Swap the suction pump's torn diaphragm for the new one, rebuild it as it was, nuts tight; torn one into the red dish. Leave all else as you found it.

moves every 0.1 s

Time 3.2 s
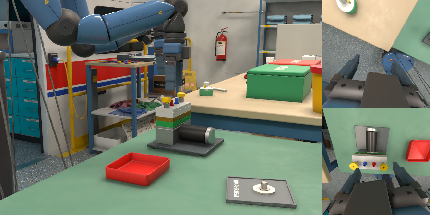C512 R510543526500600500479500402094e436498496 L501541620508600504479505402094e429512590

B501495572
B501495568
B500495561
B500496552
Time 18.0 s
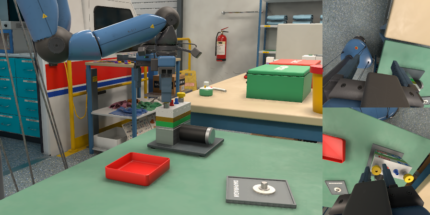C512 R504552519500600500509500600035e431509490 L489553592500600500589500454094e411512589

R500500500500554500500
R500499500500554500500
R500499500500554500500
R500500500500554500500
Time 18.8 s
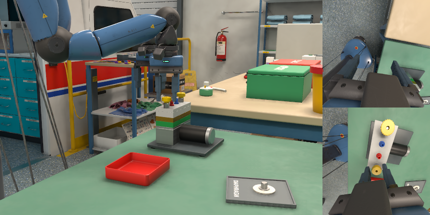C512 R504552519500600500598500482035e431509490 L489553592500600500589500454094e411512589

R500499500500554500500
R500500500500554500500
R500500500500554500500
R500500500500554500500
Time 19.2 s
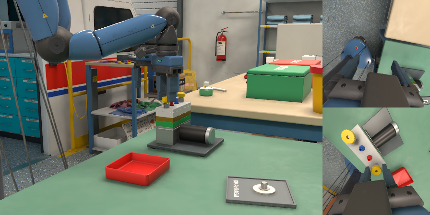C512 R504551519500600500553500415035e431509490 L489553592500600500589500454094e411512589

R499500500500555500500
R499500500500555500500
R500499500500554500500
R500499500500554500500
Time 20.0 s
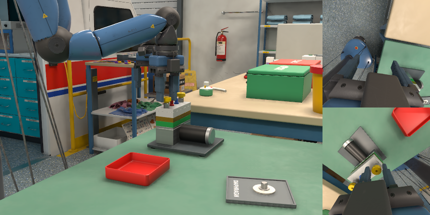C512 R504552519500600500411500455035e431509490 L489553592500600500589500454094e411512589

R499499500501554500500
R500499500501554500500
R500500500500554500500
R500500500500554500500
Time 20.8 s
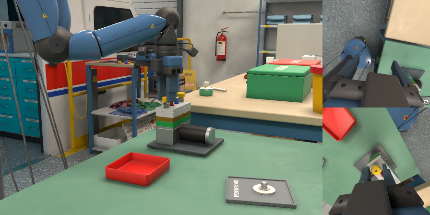C512 R504552519500600500444500583034e431509490 L489553592500600500589500454094e411512589

hold
R500500500
hold
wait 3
R500500500500477500500
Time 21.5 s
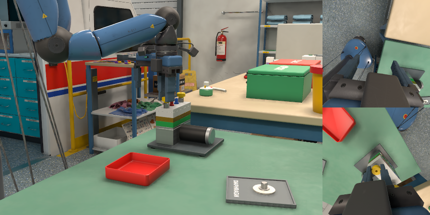C512 R504551518500600500445500584025e431509490 L489553592500600500589500454094e411512589

R500500500500454500500
R500500500500446500500
R500500501500446500500
R500500501500446500500
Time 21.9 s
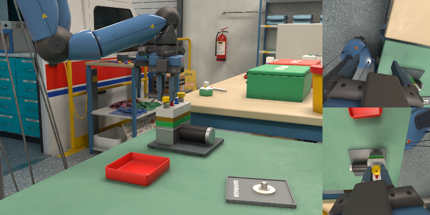C512 R504551518500600500403500522025e431509490 L489553592500600500589500454094e411512589

R500500501500446500500
R499500501500445500500
R499500500500445500500
R499500500500446500500
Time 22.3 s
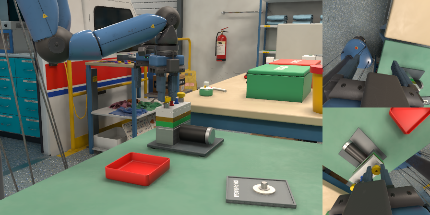C512 R504551518500600500418500443025e431509490 L490553592500600500589500454094e411512589

R499500500500446500500
R499500501500446500500
R499500500500446500500
R499500500500445500500
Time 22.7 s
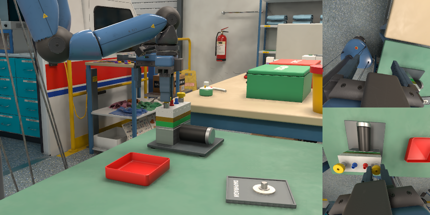C512 R504551518500600500486500401025e431509490 L489553592500600500589500454094e411512589

R499500500500446500500
R499500500500446500500
R499500500500446500500
R499500500500446500500
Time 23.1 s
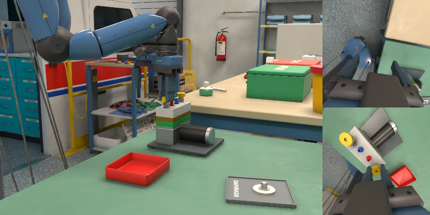C512 R504551519500600500564500423025e431509490 L489553592500600500589500454094e411512589

R499500500500446500500
R499500500500445500500
R499500500500445500500
R499500500500446500500
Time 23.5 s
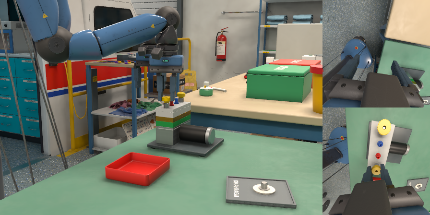C512 R504551519500600500600500496025e431509490 L489553592500600500589500454094e411512589

R499500500500446500500
R500500500500446500500
R500500500500446500500
R500500500500445500500
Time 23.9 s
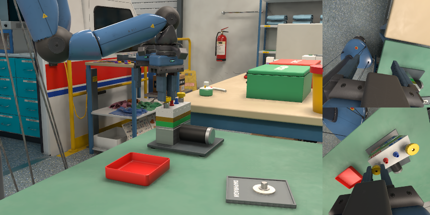C512 R504551519500600500571500571025e431509490 L489553592500600500589500454094e411512589

R500500500500446500500
R500500500500446500500
R500500500500449500510
R500500500500467500500
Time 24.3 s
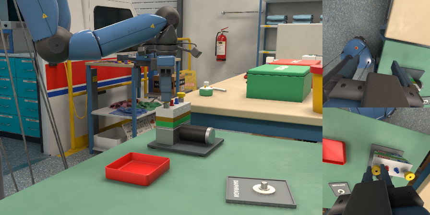C512 R504551519500600500497500600025e431509490 L489553592500600500589500454094e411512589

R500500500500486500500
hold
hold
hold
hold
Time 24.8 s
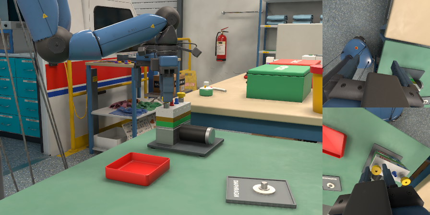C512 R504551519500600500485500599035e431509490 L489553592500600500589500454094e411512589

R500499500500523500500
R500499500500546500500
R500500500500554500500
R500500500500554500500
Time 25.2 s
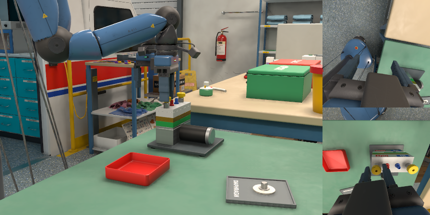C512 R504551519500600500539500592035e431509490 L489553592500600500589500454094e411512589

R499500500500554500500
R499500500500554500500
R500500500500554500500
R500500500500554500500
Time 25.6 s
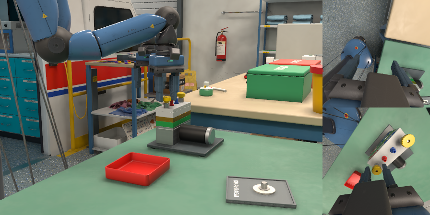C512 R504551519500600500594500533035e431509490 L489553592500600500589500454094e411512589

R500499500500555500500
R500499500500555500500
R500500500500554500500
R500500500500554500500
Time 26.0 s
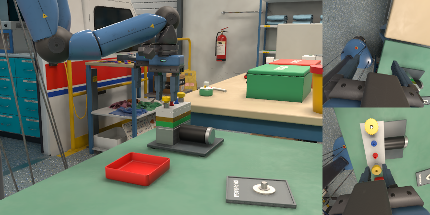C512 R504551519500600500588500453035e431509490 L489553592500600500589500454094e411512589

R500500500500554500500
R500500500500554500500
R500500500500554500500
R500499500501555500500
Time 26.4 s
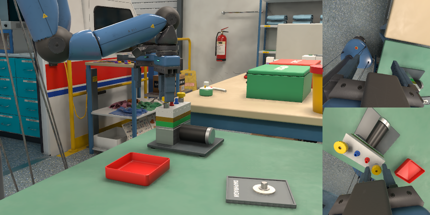C512 R504551519500600500525500403035e431509491 L489553592500600500589500454094e411512589

R499499500501555500500
R499500500500554500500
R500500500500554500500
R500500500500554500500
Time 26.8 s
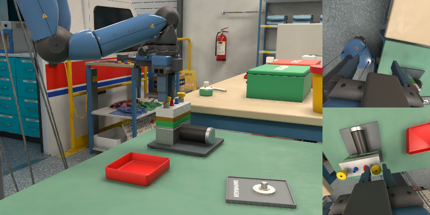C512 R504551519500600500444500417035e431509490 L489553592500600500589500454094e411512589

R500500500500554500500
R500500500500554500500
R500499500500554500500
R500499500500555500500
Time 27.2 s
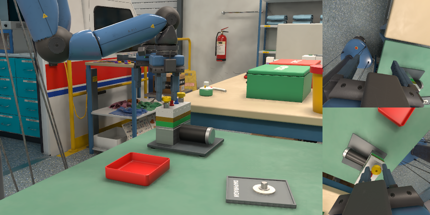C512 R504551519500600500401500485035e431509490 L489553592500600500589500454094e411512589

R500500500500554500500
R500500500500554500500
R500499500500554500500
R499499500500551499480
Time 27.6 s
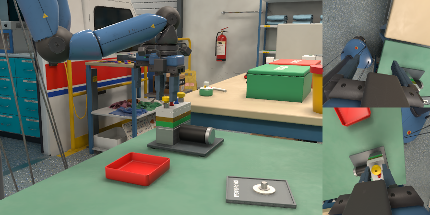C512 R504551519500600500422500563035e431509491 L489553592500600500589500454094e411512589

R499500500500533499500
R500500500500513500500
R500500500500504500500
hold
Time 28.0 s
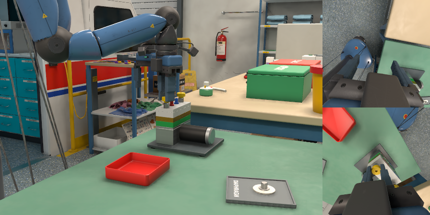C512 R504551518500600500445500584025e431509490 L489553592500600500589500454094e411512589

hold
hold
hold
R500500500500476500500
R500500500500453500500
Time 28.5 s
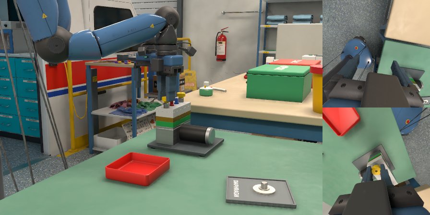C512 R504551518501600500426500567025e431509490 L489553592500600500589500454094e411512589

R500500500500447500500
R500500500500446500500
R500500500500446501500
R499500500500446500500
